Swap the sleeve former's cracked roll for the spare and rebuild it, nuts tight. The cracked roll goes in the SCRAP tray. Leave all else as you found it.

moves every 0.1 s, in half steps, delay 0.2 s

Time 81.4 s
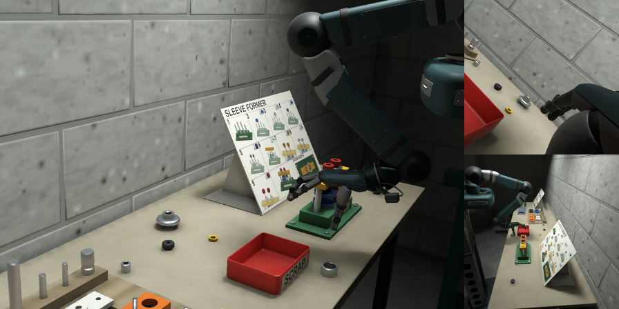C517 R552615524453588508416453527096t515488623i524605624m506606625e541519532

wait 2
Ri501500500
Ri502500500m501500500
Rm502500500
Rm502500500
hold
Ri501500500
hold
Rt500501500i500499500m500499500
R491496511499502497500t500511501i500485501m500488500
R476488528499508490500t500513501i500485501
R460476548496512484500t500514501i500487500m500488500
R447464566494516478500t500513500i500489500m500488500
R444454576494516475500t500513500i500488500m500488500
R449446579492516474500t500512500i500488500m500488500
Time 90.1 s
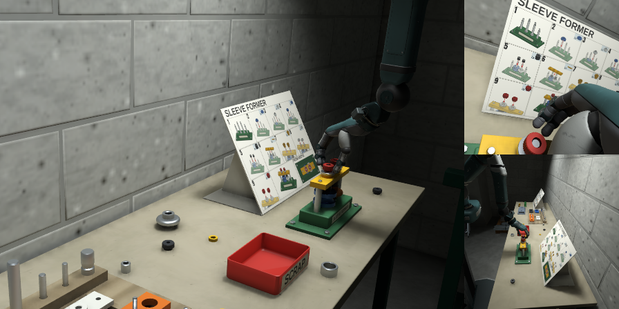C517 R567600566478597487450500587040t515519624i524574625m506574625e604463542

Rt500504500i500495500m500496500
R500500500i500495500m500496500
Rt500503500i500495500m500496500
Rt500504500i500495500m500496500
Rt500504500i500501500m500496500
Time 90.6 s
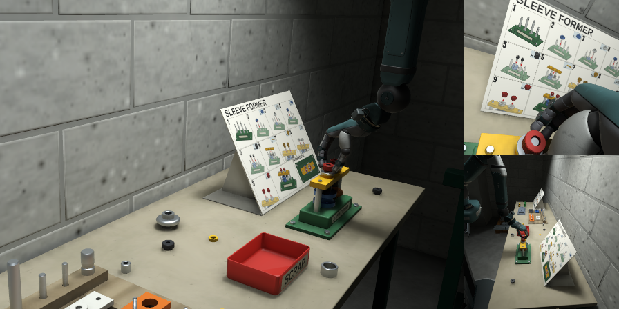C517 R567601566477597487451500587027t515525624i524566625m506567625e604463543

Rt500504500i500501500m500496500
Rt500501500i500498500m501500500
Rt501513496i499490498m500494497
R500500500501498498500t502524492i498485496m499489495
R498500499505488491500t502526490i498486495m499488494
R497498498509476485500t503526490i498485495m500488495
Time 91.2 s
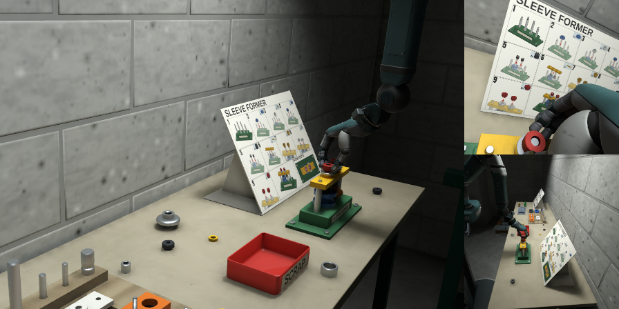C517 R567601566478597487451500587021t515529624i524565626m506564625e604463543

R495498497513470482500t503528489i497483494m500488495
R495498497513468482500t503531487i497481493m500486494
R495498497515468483500t502534485i496479493m499485494
R495498497515468483500
R496498495515468486500
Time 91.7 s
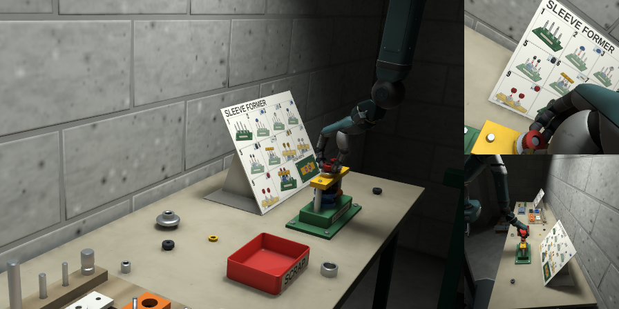C517 R567601566493600493433500574019t518530624i524565625m506562624e604462541

R496498495517468487500t499534484i498479492
R496498495517468487500
R496498495519468488500
R496500495521468489500t496533485
R498500496521468489500t497527489i496484494m501488494
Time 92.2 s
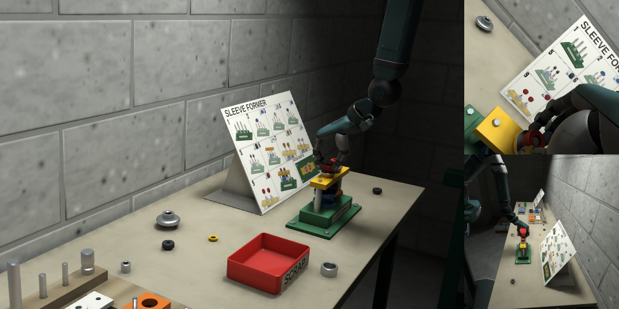C517 R567601566506599510413500549017t518531624i526564626m504562625e603461539

R498500496521468492500t498525490i496485495m501489494
R500500496521472492500t499529488i496484494m501487493
R501500498512482495500t500533486i496482494m500485492
R500498500t502534485i496482493m500483491
hold
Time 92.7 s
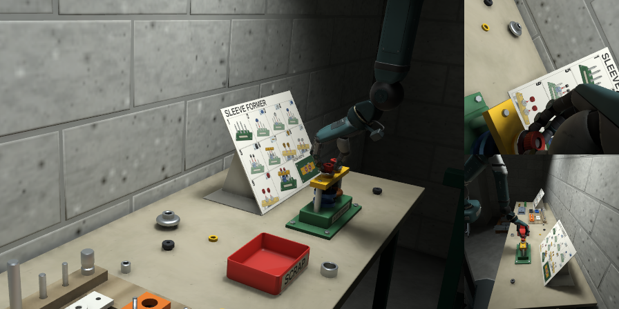C517 R566601565508595529404500527018t514530624i525563625m506563626e601462538

hold
R502500501t502527490i497487496m500487494
Rt501509498i499496499m500495498
Rt500499500i500501500m500501500
Rt500497500i500503500m500503500
R500502504491508499500t500496500i500505500m500505500
R498502508484518500500t501484500i500517500m500517499
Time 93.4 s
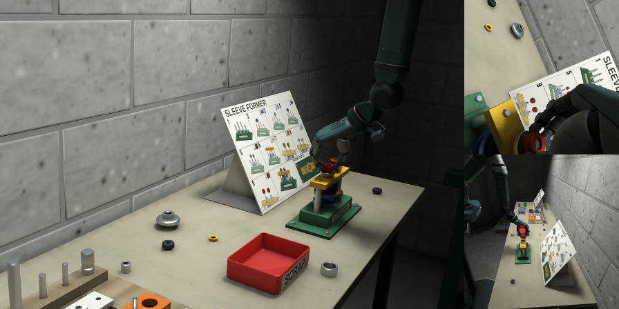C517 R566601565508595529404500526022t514528624i524564625m506565626e601462538

R498502508479522499500t501486500i500517500m500516499
R496502507479524499500t501491500i500510500m500510499
R496500507479524499500i499502500m500502500
R496500507479526499500
R499502506481526500500
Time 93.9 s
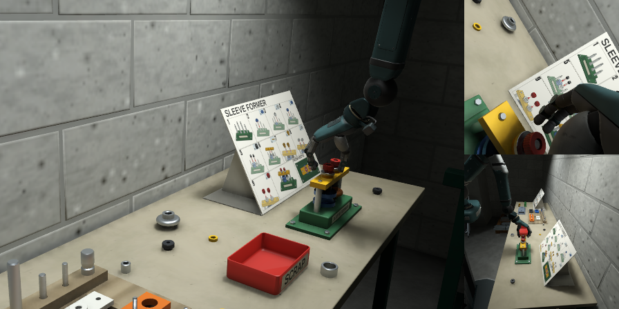C517 R566601566512598513409506542053t515513624i524581625m506581625e603461539

R498502508482524499500i500499500
R496502507482524499500
R497502510482524499500
R498502531489522498500
R493500554496516500500
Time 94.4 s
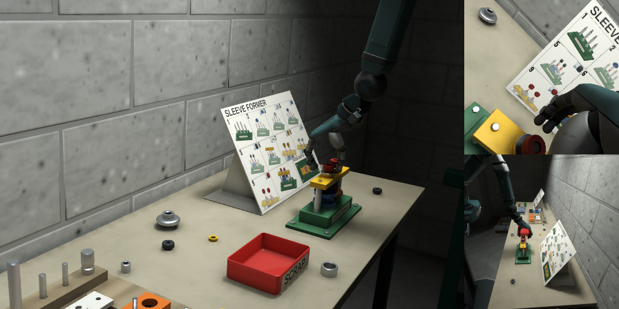C517 R565602567513599493421515560053t515513624i524580625m506581625e603461540

R474500552500506500500
R456498532502496501500
R448498497500490500500t503506500
R457498467500488500500
R487500448500488500500t508502500
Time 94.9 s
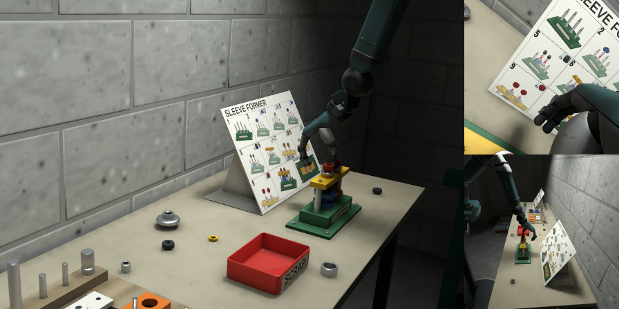C517 R559602576513598488426518564055t510511624i524580625m506581625e602464542

R519498448t505499500
R543498474500502500500t502497500
R551500505500508500500t499495501
R539500532500512500500t497495501
R516500551500512500500t493497500
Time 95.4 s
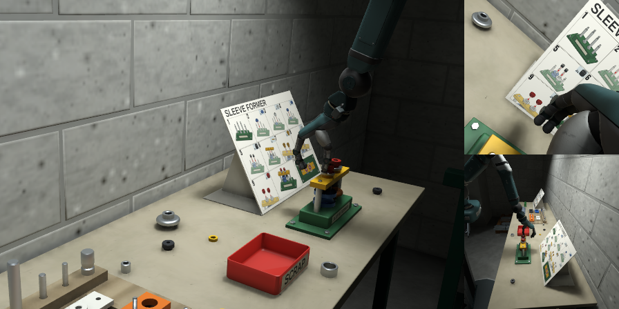C517 R560602567514598489423518561049t522517624i524580625m506581625e603462540

R483500548t492502500
R456498532502498501500t494506500
R448498497502490501500t499508500
R457498467500486500500t504508500
R486498450500488500500t508505500
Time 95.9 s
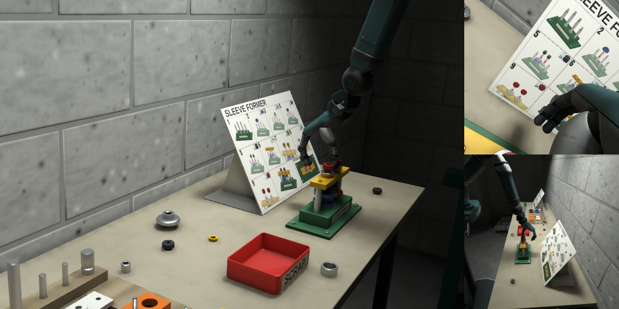C517 R559602576513598488426518565056t509510624i524580625m506581625e602464542

R515500451t509499500
R543500474500502500500t506496500
R555500502500508500500t502491501
R542500532500512500500t497491501
R516500551500512500500t492493501
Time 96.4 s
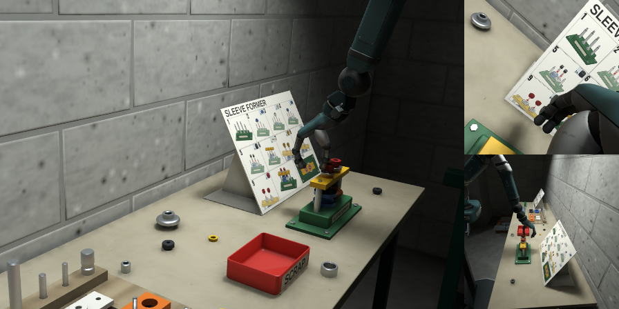C517 R558601567514598489422518560044t520521623i524580625m506581625e602462539

R483500548t491500500
R457498530500498500500t493505500
R448498497502490501500t498508500
R456498469502486501500t504509500
R485500451500488500500t509506501
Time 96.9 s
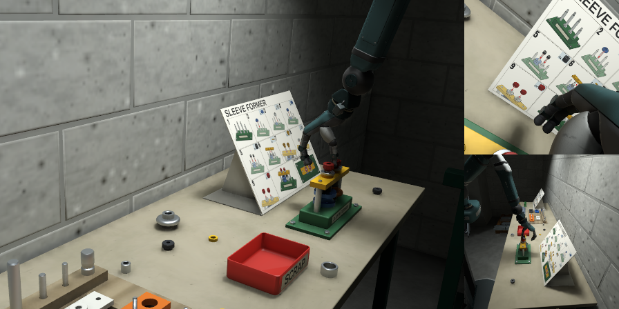C517 R560601576513598488426518565060t510506624i524580625m506581625e603463543

R516502449t513501501
R543502470500502500500t510495501
R556502496500508500500t505491501
R545500503500508500500t499490501
R524500498t494493500
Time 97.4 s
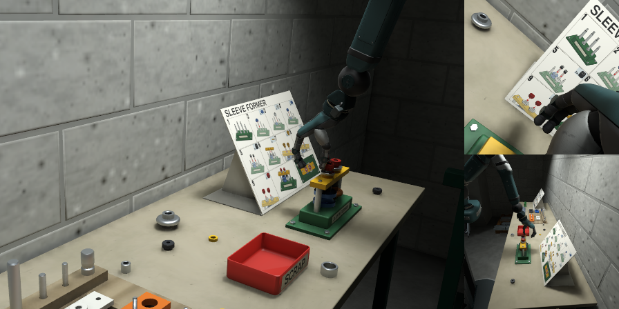C517 R560601567514598489422518561046t522520624i524580625m506581625e603462539

Rt495497500
R502500497t496500500
Rt497502500
hold
R499500506
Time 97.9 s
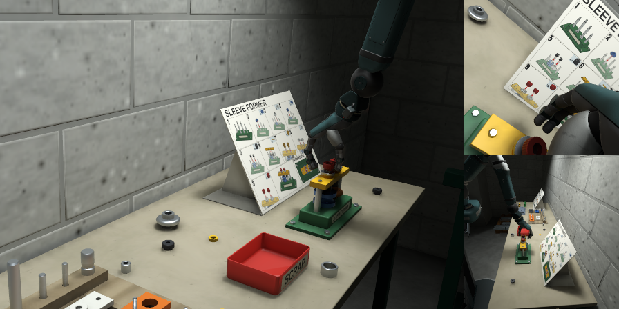C517 R565601567514598489424518563054t516512625i524580625m506581625e604461539

R497500528500506500500
R492498553500510500500
R475498550500506500500
R456498532502498501500
R448498497502490501500t503506500
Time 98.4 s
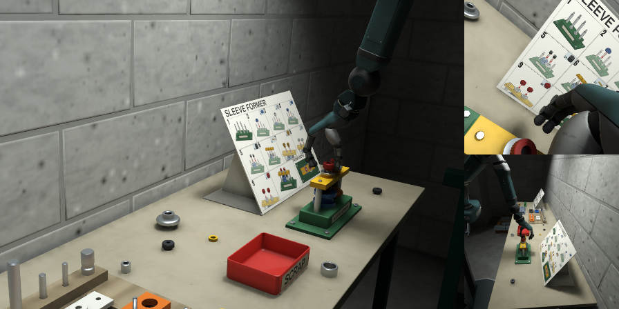C517 R564601574513598488427518566056t514509624i524580625m506581625e604463542

R456500465500486500500t505505500
R485500447500488500500t507502500
R517500447t505499500
R543498474499502502500t501497500
R551500507500510500500t499496500
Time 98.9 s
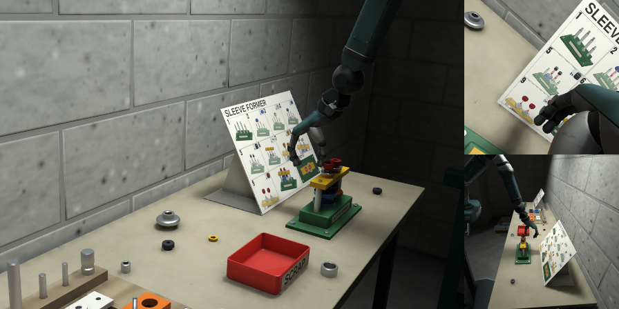C517 R554601570514598490422518560049t515517624i524580625m506581625e601463539

R537500536500514500500t497497500
R516500551500512500500t493498500
R482498550t492503500
R456498532500498500500t495507500
R445500495500490500500t499509500
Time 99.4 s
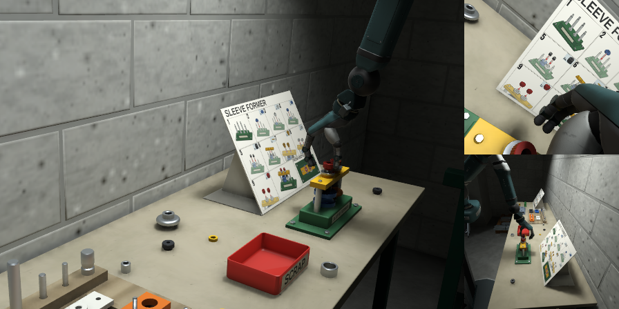C517 R564601573513598488427517566059t516507624i524580625m506581625e604462542

R451500462500484500500t504508500
R484500441500486500500t507504501
R518500443500492500500t506500501
R544500477500502500500t503497501
R550500518500512500500t501496500
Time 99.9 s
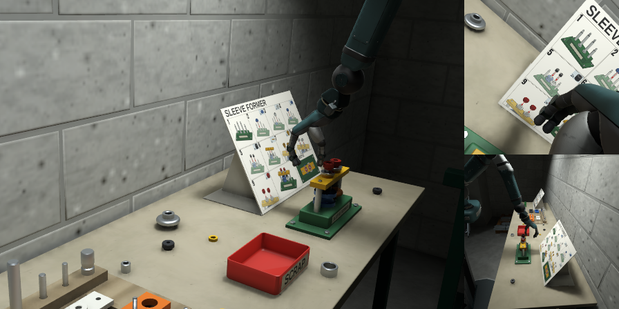C517 R554601569514598490421518559048t513518624i524580625m506581625e601463539

R536500545500516500500
R517500554500514500500t495499499
R485500549500506500500t494504499
R457500533500498500500t496508500
R445498495500490500500t500509500
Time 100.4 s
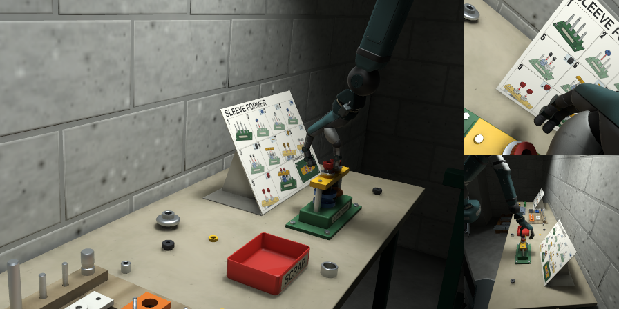C517 R564601573513598488427517566059t515507624i524580625m506581625e604462542

R451498462500484500500t504508500
R482500440500486500500t506503500
R515500444500492500500t504499500
R541500478499502502500t502497501
R550500513500512500500
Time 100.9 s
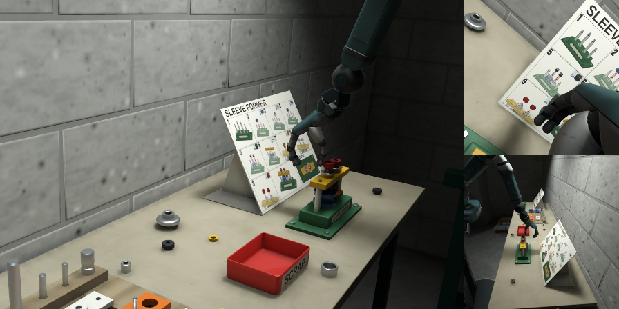C517 R555600567514598490421518559049t514517624i524580625m506581625e601462538

R542500516500510500500t500497500
R525500501t497500500
R510500494
hold
hold
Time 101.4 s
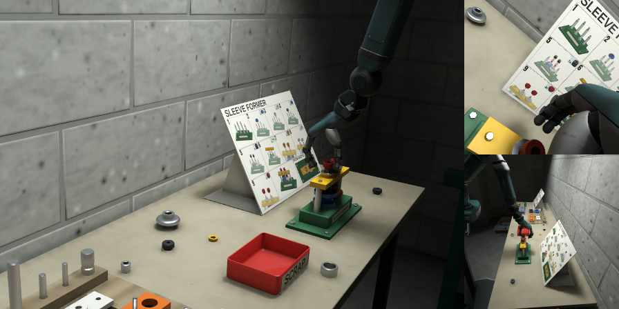C517 R564600567513599489424517563053t516513624i524580625m506581625e604461539

R501500503
hold
hold
R506498494508500510500t500505500i500495500m500495500
R512494488516500521500
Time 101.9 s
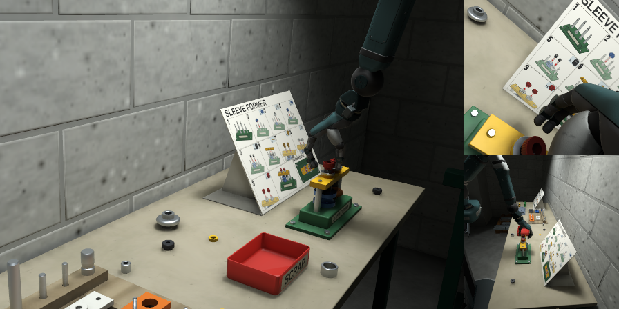C517 R565600567513598489424517563053t515513625i524580625m506581625e604460539

R514492488516500521500t500505500i500495500m500495500
R510494492512500514500t500505500i500495500m500495500
R504496498t500504500i500495500m500495500
Rt500505500i500495500m500495500
Rt500505500i500495500m500495500
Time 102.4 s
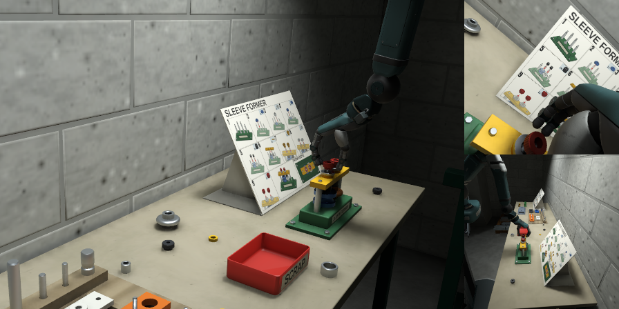C517 R566599565501600499423501564041t515518625i524574625m506574625e605460539

Rt500505500i500495500m500495500
Rt500505500i500495500m500495500
Rt500506500i500495500m500495500
Rt500506500i500495500m500495500
Rt500504499i500498499m500498499
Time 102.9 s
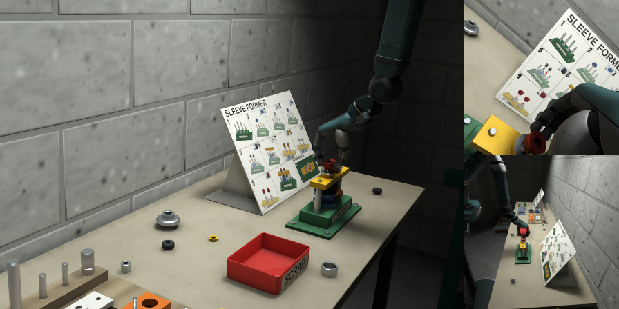C517 R566599565500600500423500564025t515526625i524565625m506566625e605460539

Rt501512496i499495498m500495497
Rt502520493i498491497m500491496
Rt502522493i498489497m500490496
R500496500m500489496
R500486500i498488496
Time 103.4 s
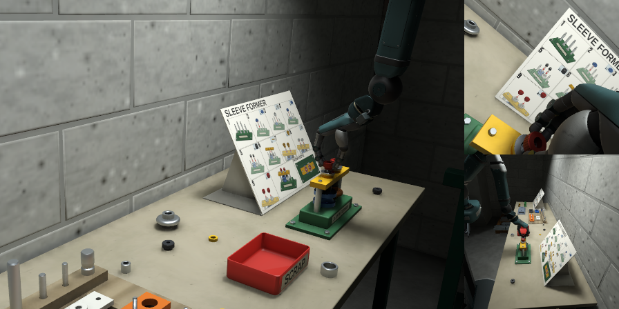C517 R566599565500600500423500564020t515529624i524564625m506565625e605460539

R498472499t502521493
R495458497
R485452494500496500500
R468460491500492500500
R451474485500488500500
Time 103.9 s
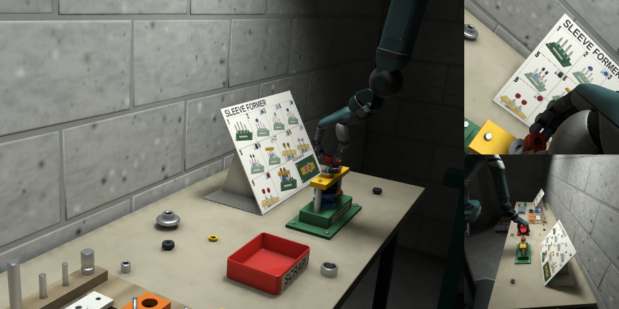C517 R566592565500600500423500563020t515529624i524563625m507564625e610454534

R427492478500484500500
R408506471500482500500
R399520466499480502500
R400532464499482502500
R407548468499484502500
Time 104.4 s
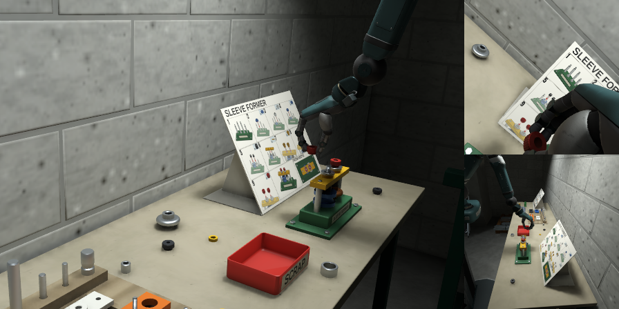C517 R549589560501600500415501552020t515529624i524563625m507564625e603456529

R415564471500486500500
R429580474500488500500
R443590478501490503500
R461598484501494503500
R474602489501496503500
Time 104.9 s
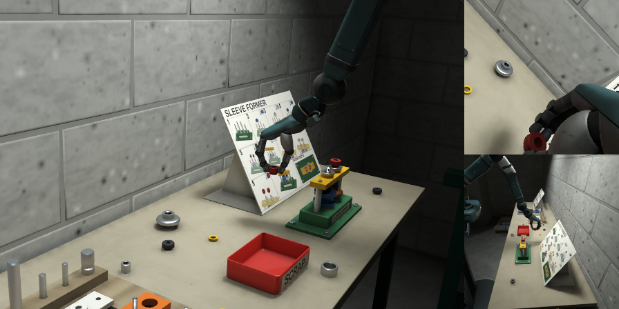C517 R527605552501600499409501541020t515529624i524563625m507564625e585473530

R485598494
R492588498
R498566499
R500546500
R500526500
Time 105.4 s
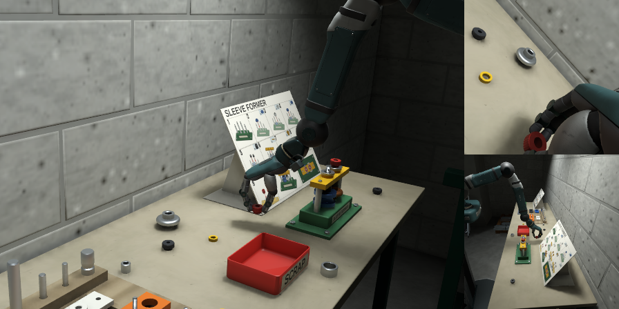C517 R522629550500600500408500538020t515529624i524563625m507564625e575494533

R502518501500500500500
hold
hold
hold
R500502500t502516495i499492498m499492497
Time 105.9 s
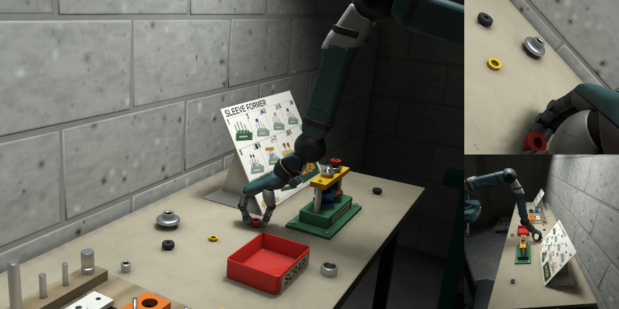C517 R522635551500600500408500538020t515529624i524563625m507564625e573498533

Rt501506499i500497499m500497499
Rt500499500i500501500m500501500
R500496500t500497500i500503500m500503500
R501482498t500496500i499505500m500505500
R500464500t500490500i500511500m500511500
R502440501t500492500i500509500m500508500
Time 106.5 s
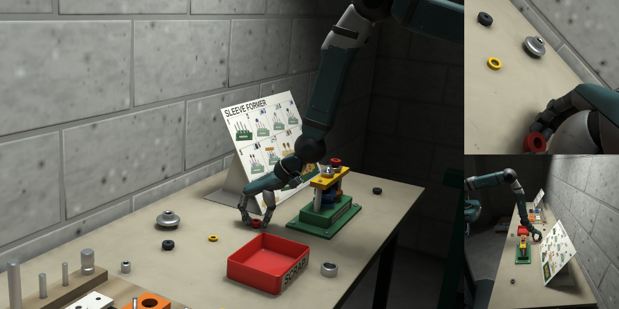C517 R522635551500600500408500538024t515527625i524565625m506566625e573498533

R505420503500502500500t500495500i500505500
R515406506497506501500
R523402512497508501500
R535404519496514502500
R547412523494518503500
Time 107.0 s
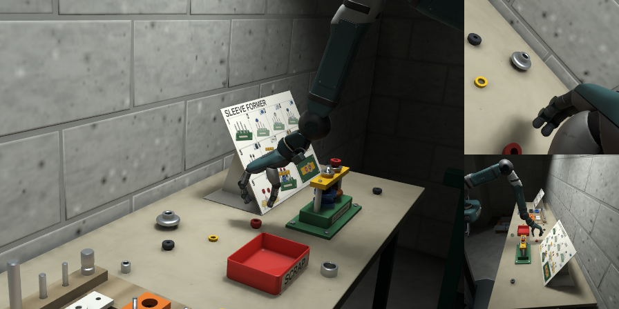C517 R524616551499600499409500541042t515518625i524575625m506575625e582479531

R561422531492524505500
R572434536492528505500
R581448541491532507500
R584460543491534507500
R585474545491536507500
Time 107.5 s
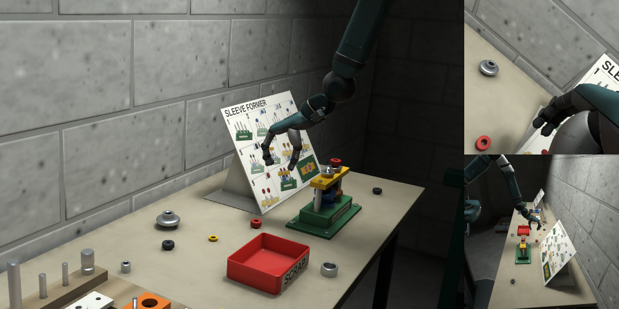C517 R538595558494600494419498558042t515518625i524575625m506575625e598461532

R583482544491536507500
R582490542491536507500
R582496542493534508500
R581502541493534508500
R573508538494532506500
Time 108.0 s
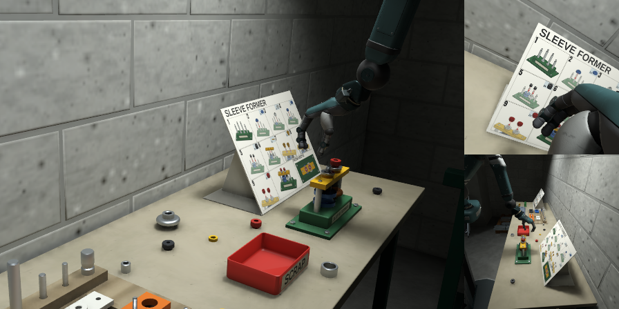C517 R559589569484598489441499581042t515518625i524575625m506575625e610455536

R558520532495526504500
R541532522498518503500
R522538513
R510540506500504500500
R503532502
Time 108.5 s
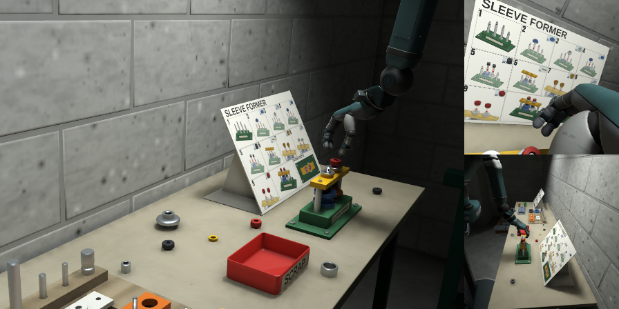C517 R573594576476597490461500592042t515518625i524575625m506575625e612458544

R502522501
R500512500
hold
hold
hold
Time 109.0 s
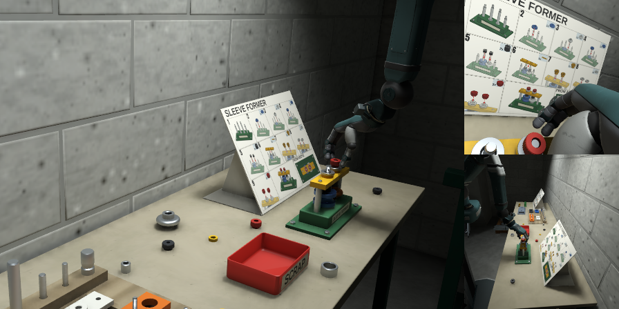C517 R573600577476597490462500592042t515518625i524575625m506575625e609463547

R502502501t500507500i500495500m500495500
R503504502
Rt500506500i500495500m500495500
Rt500505500i500495500m500495500
Rt500505500i500495500m500495500
Rt500505500i500495500m500495500
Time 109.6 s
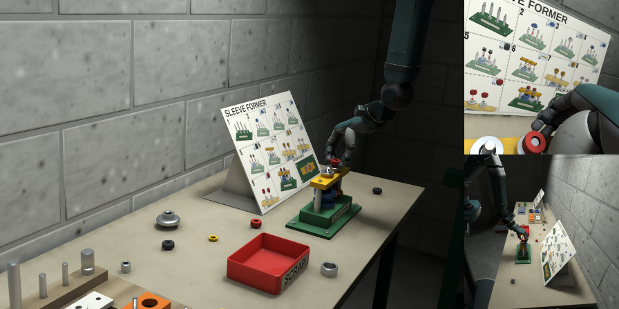C517 R574601577476597490462500592029t515526625i524569625m506569625e609463548

Rt500500499i500495500m500495500
Rt500501500i500499500m501500500
Rt501515496i499494498m500495498
Rt503529490i498488496m499489495
Rt504537483i497482493m499483492
R499500502501498498500t504535484
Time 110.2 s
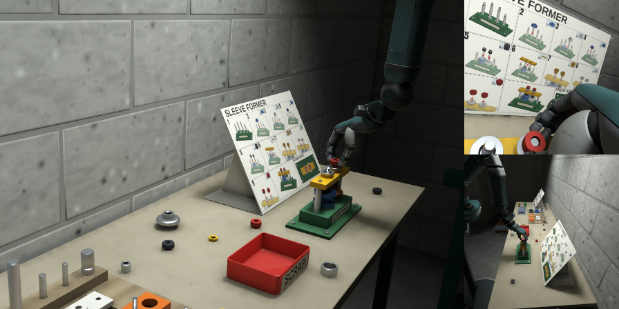C517 R574601577476597490462500592021t515529624i524565625m507565625e609463548

R497498501505488491500t504535484i498481493
R496498500509476485500i498481493
R493498500511470481500
R494498499511468481500
R492498498511468481500
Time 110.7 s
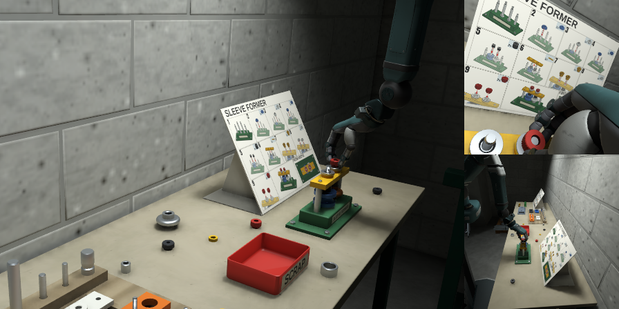C517 R574601577486599492449500586018t516530624i524565625m506562624e609462547

R492498498513466482500
R493498496515466483500
R493498496516466484500
R493498496516468484500
R496498495518468485500
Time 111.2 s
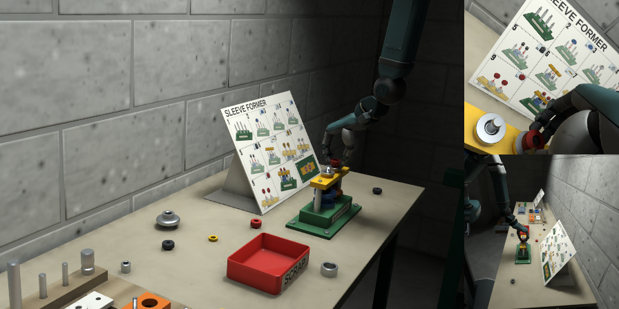C517 R574601577501600502429500571018t515531624i525565625m506562624e608462545

R496500495518468485500
R496500495520468486500
R497500494521468489500
R497500494521470489500
R498498496514480492500
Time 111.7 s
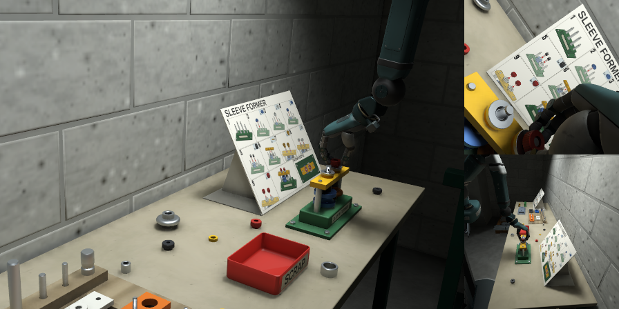C517 R573601577510598520412500548018t513530624i525564625m506562625e607462544

hold
Rt509535484
hold
Rt507528489i497486496m499489495
R498498499t502510498i499495499m500496499
R498500499t500499500i500501500m500501500
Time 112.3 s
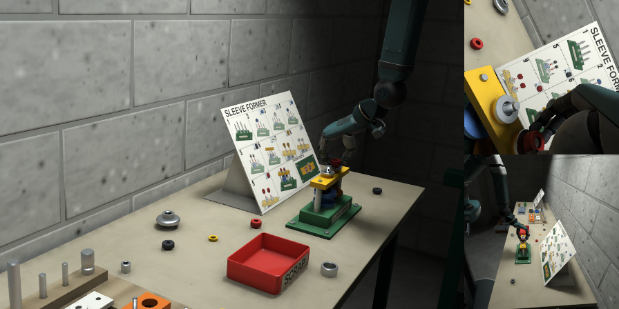C517 R573601577511595528407500537018t513530624i525564625m506563625e606462544

Rt500497500i500503500m501503500
R500500500498502499500t500496499i500506500m500505499
R501500503490510501500t502484499i500518500m500517499
R499500506485518502500t503483499i500513500m500517499
R498500508480522502500t503490500m500510500
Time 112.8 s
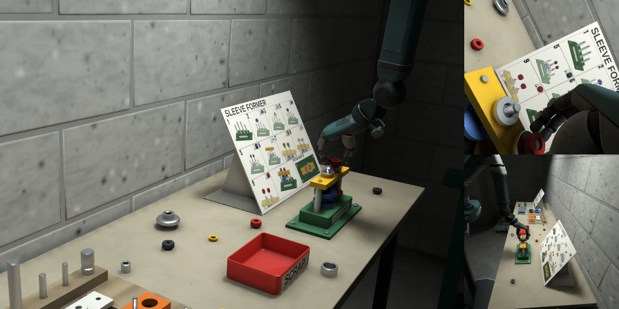C517 R573601576512596526408501540035t512522624i525572625m506571625e606462544

R498502508480524502500t502498500i499501500
R496502507480524502500
R497502505480524502500t500501501
R498500508480526502500
R498502508481526500500
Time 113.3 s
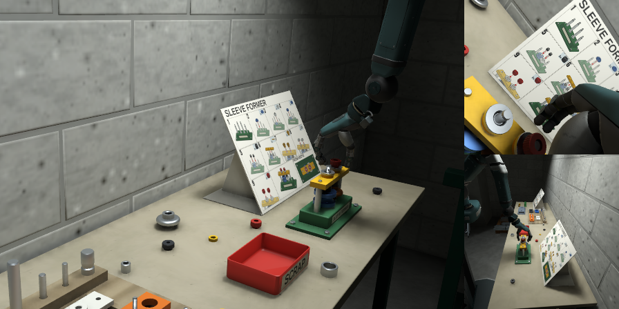C517 R572601577513599508417507556053t515512624i524580625m506581625e607462544

R498502508481524500500t500501500
R498502511484524500500
R501500533490520501500
R498500555496516500500
R480500553
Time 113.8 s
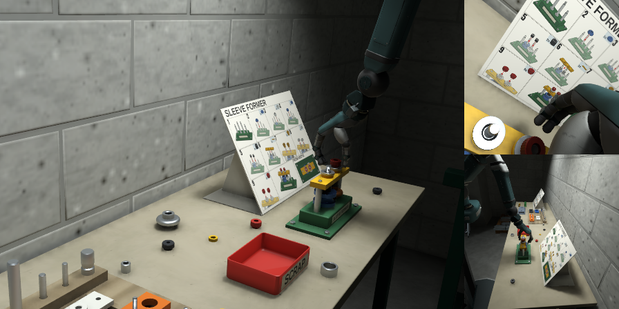C517 R572602580512599488433517572052t515513625i524580625m506581625e608462546

R460498537500498500500
R449498504502490501500t503506500
R454498472502486501500t506505500
R481500449500488500500t507502500
R513500447t505499500
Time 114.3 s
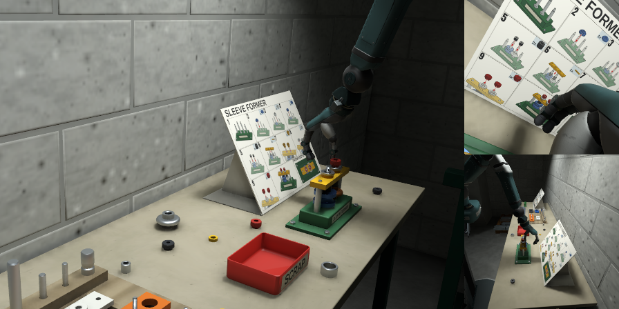C517 R563602585512598488431518570050t513516624i524580625m506581625e605465547

R539500470500502500500t501497500
R552500498500508500500t499495500
R541500529500512500500t496496500
R522500550500512500500t492498500
R488498551t492502500
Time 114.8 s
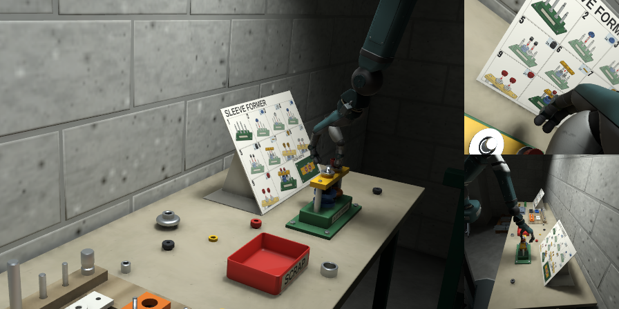C517 R570602579512598487432518571053t522513624i524580625m506581625e607463545

R461498535500498500500t495507500
R449498504502490501500t499508500
R453498474502486501500t504507501
R481500454500488500500t507504501
R512500449t507500501
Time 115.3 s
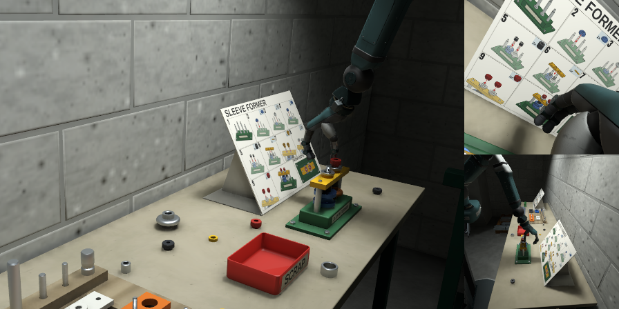C517 R563601585512599488431517570049t509516624i524580625m506581625e606465547

R540500468500502500500t505496500
R554502495500508500500t502491501
R545502526500512500500t496490500
R524500549500512500500t491492500
R488498551t490499500
